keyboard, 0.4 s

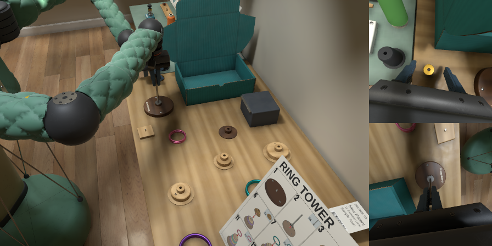R -126 687 982, 0 100 0, -97 0 -26, 7. L -129 780 1186, 58 81 4, 8 0 -100, 70. Base. Camera 816, -2 68 74, 100 2 0

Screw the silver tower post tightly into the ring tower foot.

R> e10 x7
